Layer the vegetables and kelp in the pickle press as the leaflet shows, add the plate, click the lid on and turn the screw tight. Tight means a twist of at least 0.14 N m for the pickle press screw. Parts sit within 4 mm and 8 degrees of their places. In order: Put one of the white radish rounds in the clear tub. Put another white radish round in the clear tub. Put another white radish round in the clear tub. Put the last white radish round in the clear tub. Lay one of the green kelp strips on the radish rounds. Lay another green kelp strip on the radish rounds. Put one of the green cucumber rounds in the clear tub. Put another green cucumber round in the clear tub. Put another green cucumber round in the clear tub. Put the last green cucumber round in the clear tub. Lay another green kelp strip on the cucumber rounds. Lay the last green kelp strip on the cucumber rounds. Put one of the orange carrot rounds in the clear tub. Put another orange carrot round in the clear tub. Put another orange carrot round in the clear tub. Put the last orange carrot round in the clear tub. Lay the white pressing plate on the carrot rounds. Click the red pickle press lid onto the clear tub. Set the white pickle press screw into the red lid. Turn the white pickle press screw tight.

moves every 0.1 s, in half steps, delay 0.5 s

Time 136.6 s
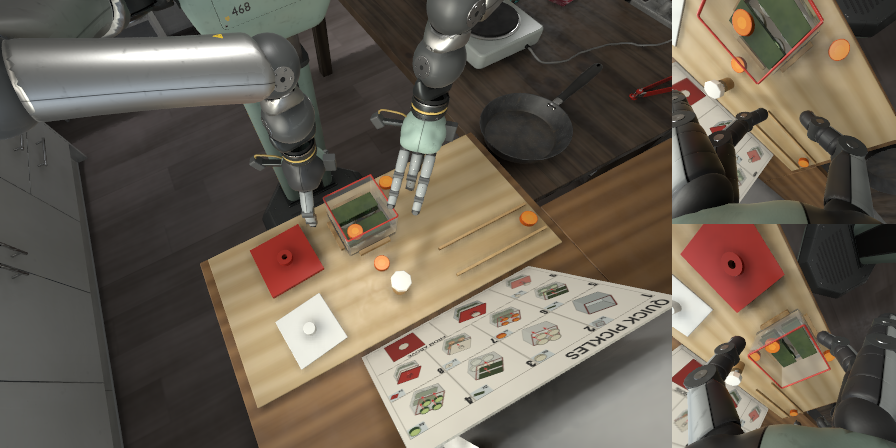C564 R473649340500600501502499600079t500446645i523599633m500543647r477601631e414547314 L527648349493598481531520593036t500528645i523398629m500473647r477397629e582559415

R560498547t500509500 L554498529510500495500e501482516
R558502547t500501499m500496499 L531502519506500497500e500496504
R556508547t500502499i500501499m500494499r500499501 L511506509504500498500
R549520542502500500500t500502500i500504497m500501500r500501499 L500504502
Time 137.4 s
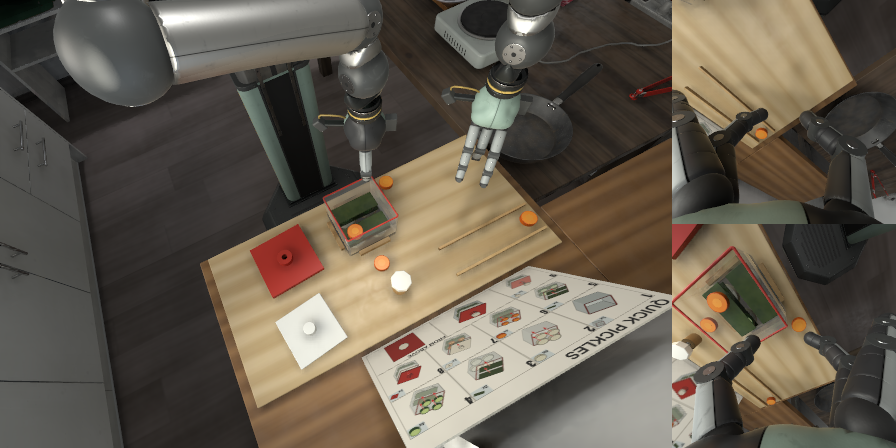C564 R501649360500600502502498600049t500462645i523599633m500530646r477601631e444550326 L558648364500600500532501595036t500528645i523398629m500473647r477397629e585550428

R500552502t500503500m500503500r500503498
R496536502r500504496
R496520502500500498500r500503497
R498508502t500501500
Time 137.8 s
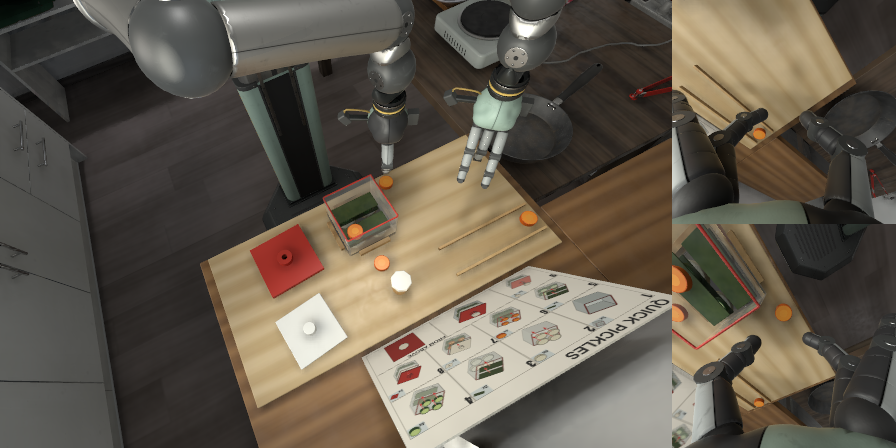C564 R510658367499600503502497600046t500464645i523601631m500528646r477599632e453558331 L559649364500600500532500595036t500528645i523398629m500473647r477397629e585551427

hold
hold
hold
hold
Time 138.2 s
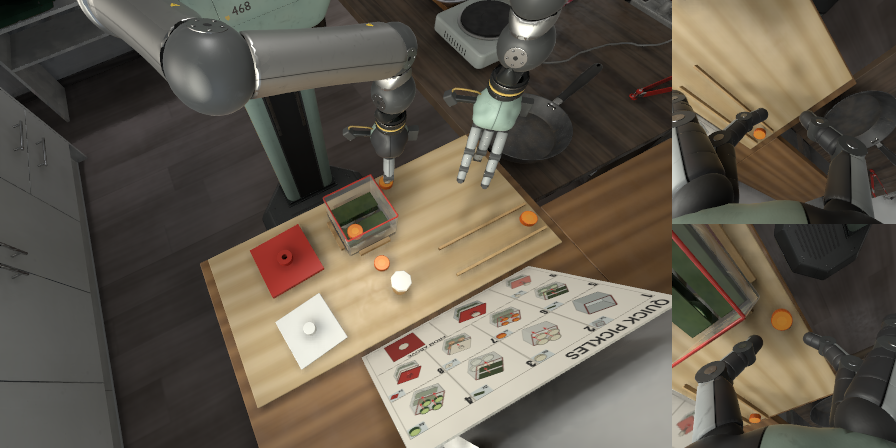C564 R510669367499600503502497600046t500467645i523602629m500531646r477601630e454564331 L559649364500600500532500595036t500528645i523398629m500473647r477397629e585551427

hold
R496498500 L494498500
hold
R496498500
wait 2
R498510500
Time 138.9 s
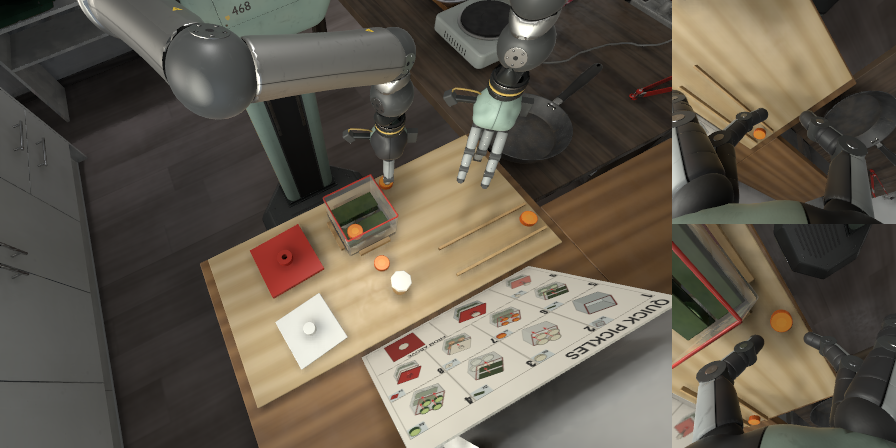C564 R510669367500600503502497600046t500467645i523602629m500531646r477603629e454564331 L559649364500600500532500595036t500528645i523398629m500473647r477397629e585551427

R498524498
R498544500
R498556500500498498500e509530507
R498548502
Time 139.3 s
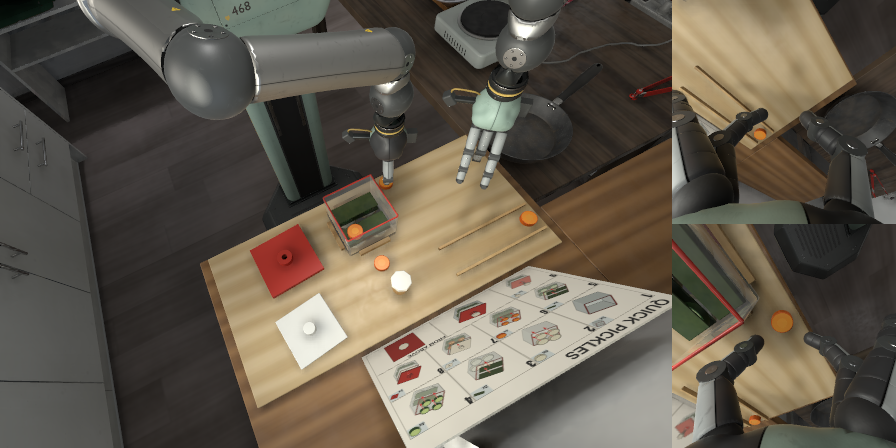C564 R510669367500600503502497600046t500467645i523602629m500531646r477603629e454564331 L558649364500600500532500595036t500528645i523398629m500473647r477397629e585551427

R500530502 L496496502
R498514502
hold
hold
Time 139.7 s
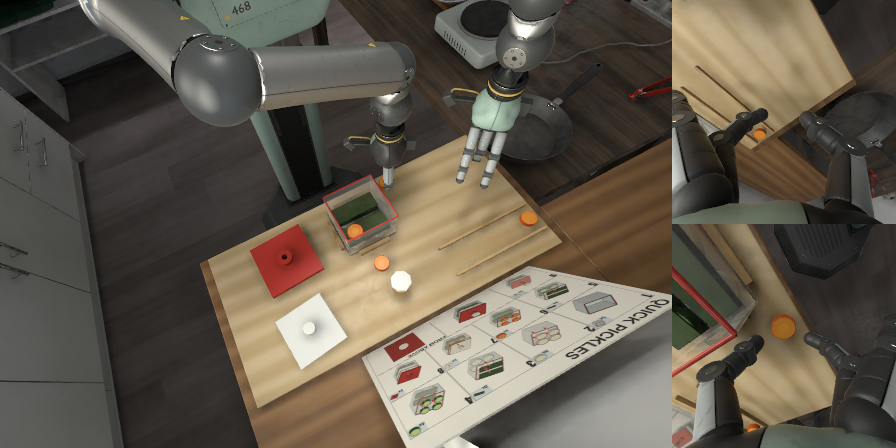C564 R510678366500600503502497600046t500467645i523602629m500531646r477603629e455569332 L558649364500600500532500595036t500528645i523398629m500473647r477397629e585551427

hold
Rt500502500m500499500
Rt500505500m500495500
Rt500509500m500492500
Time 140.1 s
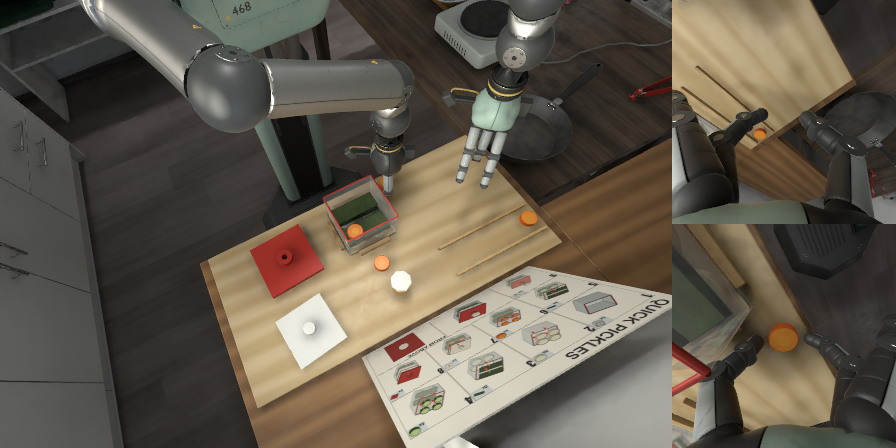C564 R510683367500600503501497600046t500467645i523602629m500531646r477603629e456572333 L558649364500600500532500595036t500528645i523398629m500473647r477397629e585551427

Rt500511500m500489500
Rt500503500m500497500r500499501
Rt500503499i500496504m500496499r500495504
R498498502t500504499i500494505m500494499r500494505
R498488502i500494505r500494505
R496472502m500494499r500495504
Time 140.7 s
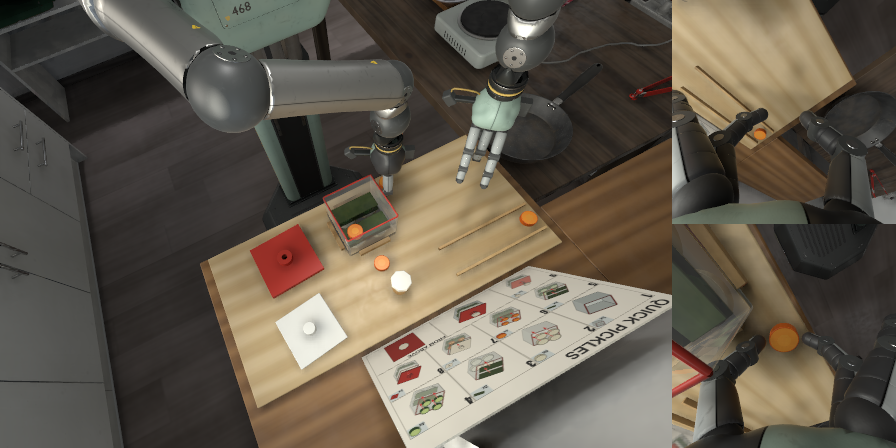C564 R510683366500600503501497600035t500472645i523602629m500526646r477603629e456572333 L558649364500600500532500595036t500528645i523398629m500473647r477397629e585551427

R496446500i500496503r500494504
R496426498502502500500i500496503
R491412489506506500500r500497502
R484408481510508501500
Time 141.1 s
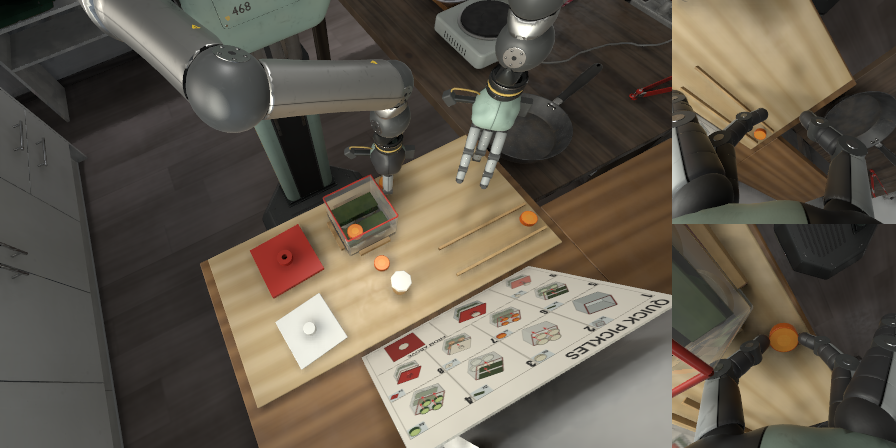C564 R510682367500600503501497600031t500475645i523598633m500524647r477598633e456571333 L558649364500600500532500595036t500528645i523398629m500473647r477397629e585551427

R475416468516512499500
R468430455522516498500e422472453
R464456451526518498500
R464478449528520498500
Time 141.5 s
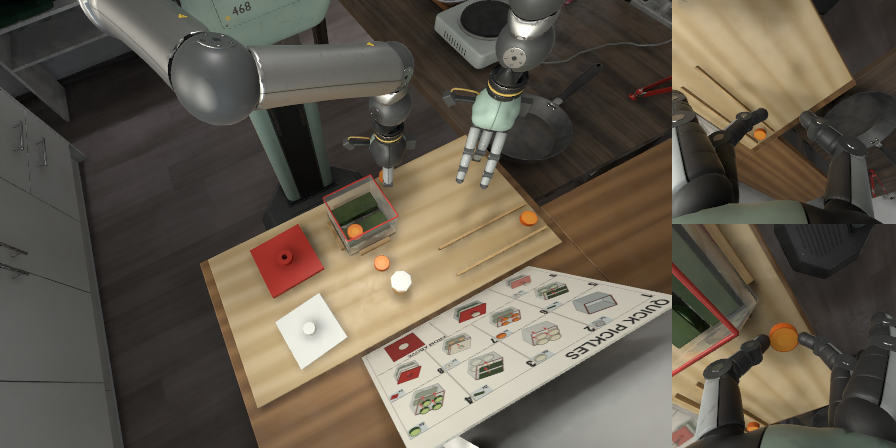C564 R510670366501600505502495600031t500475645i523594636m500524647r477592637e452563329 L558649364500600500532500595036t500528645i523398629m500473647r477397629e585551427

R466502451526520496500
R466522455525518494500
R469546461521516494500
R476558470514512495500
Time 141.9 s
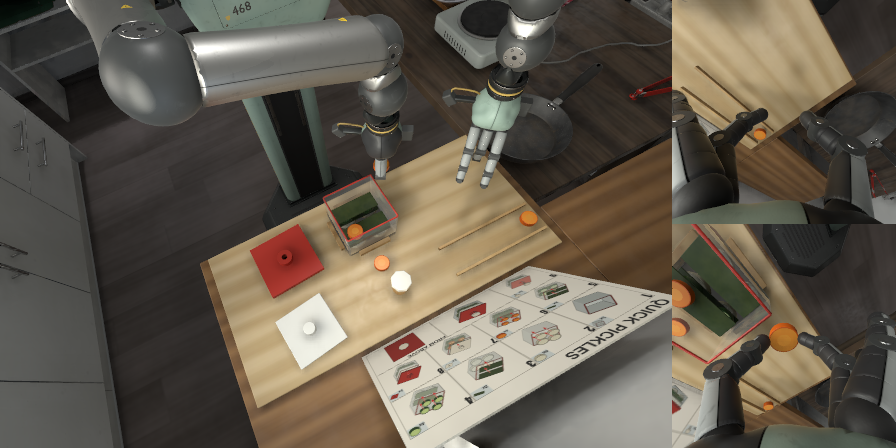C564 R505653358503598518512482598031t500475645i523593637m500524647r477592637e435557320 L558649364500600500532500595036t500528645i523398629m500473647r477397629e585551427

R487550485508506499500
R494532496
R498514502500502498500
R498504500
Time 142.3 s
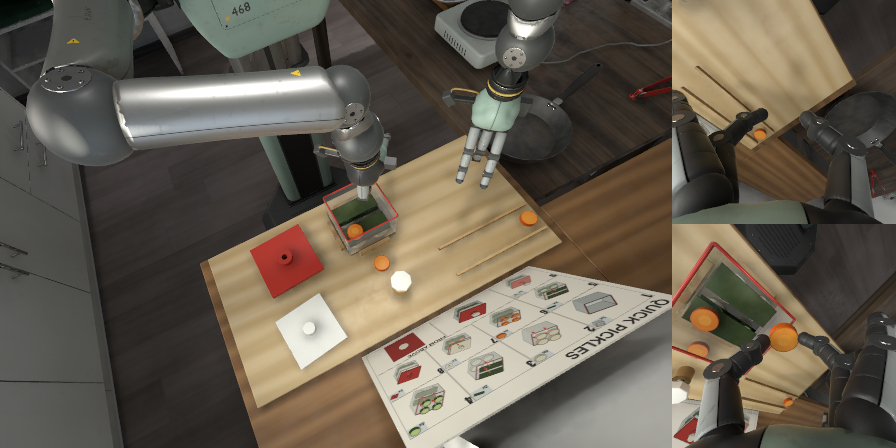C564 R498655348510593535525463590031t500475645i523593637m500524647r477592637e419565313 L558649364500600500532500595036t500528645i523398629m500473647r477397629e585551427

hold
hold
hold
hold
